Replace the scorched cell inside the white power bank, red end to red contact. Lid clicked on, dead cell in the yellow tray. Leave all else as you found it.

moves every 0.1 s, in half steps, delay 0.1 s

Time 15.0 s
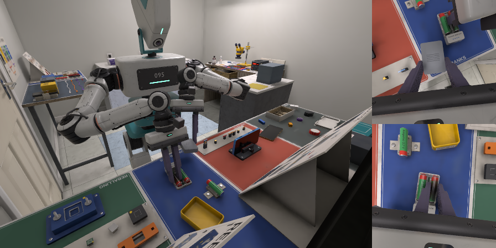C529 R490613356516595472414500450018e408573375 L500604395499592461406486468055e564567454

hold
hold
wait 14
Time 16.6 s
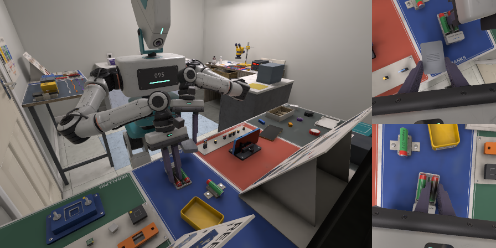C529 R490613356516595472414500450018e408573375 L500604395499592461406486468055e564567454

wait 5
R502476499
R506454491
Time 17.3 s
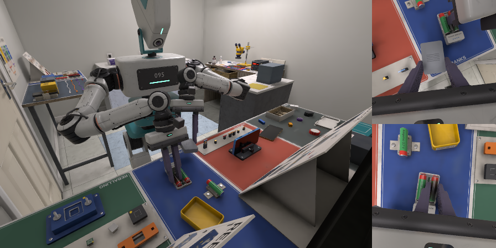C529 R490613356516595472414499450018e408573375 L500604395499592461406486468055e564567454

R520452468500496498500
R536464443500490500500
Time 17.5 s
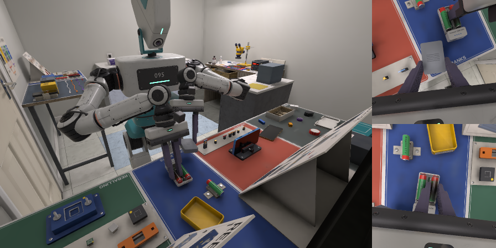C529 R491607355516595472414500449018e410570375 L500604395500592461406486468055e563567454

R546478427500488500500
R549488423498490500500
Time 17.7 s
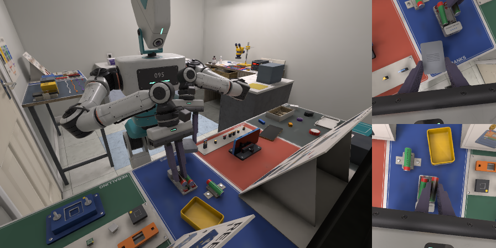C529 R497604345517595474417500445017e416565375 L500604395500592461406486468055e563567454

R550494419499490498500
R550498419499488498500
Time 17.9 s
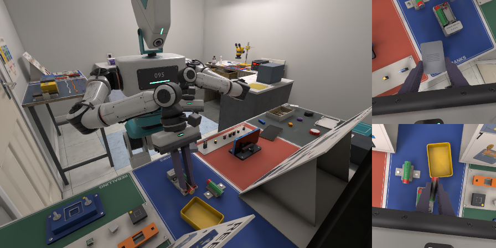C529 R503603336518595475419500442017e423562375 L500604395500592461406486468055e563567454

R548502427496488499500
R541506438496490499500
